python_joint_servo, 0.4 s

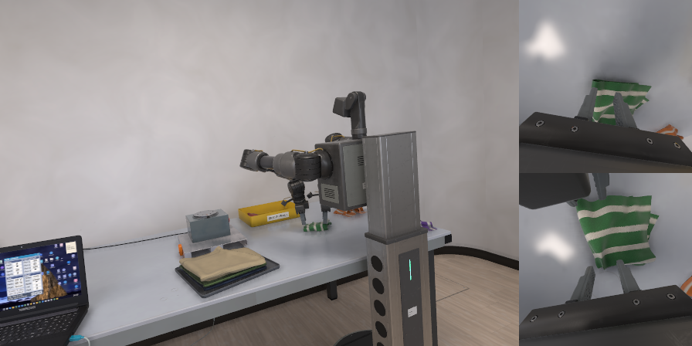R joints 101 -12 -116 120 -70 -14 161, 376 -4 65, 24 -3 -97, 83 -51 22, 40. L joints 97 19 -115 122 -56 -16 63, 436 92 63, 13 -21 -97, 81 -55 23, 30. Torso joints 700. Base. Camera -990 898 545, 92 -37 -12, -38 -92 -11
right.servo_j([1.759, -0.204, -2.028, 2.101, -1.229, -0.244, 2.814])
right.gripper.move(0.040)
left.servo_j([1.686, 0.339, -2.014, 2.126, -0.980, -0.277, 1.097])
left.gripper.move(0.030)
torso.move(0.700)
base.move(0.000, 0.000, 0.000)

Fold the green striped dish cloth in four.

right.servo_j([1.815, 0.083, -1.981, 2.122, -1.126, -0.021, 2.361])
right.gripper.move(0.046)
left.servo_j([1.759, 0.176, -2.000, 1.906, -1.107, 0.026, 1.106])
left.gripper.move(0.046)
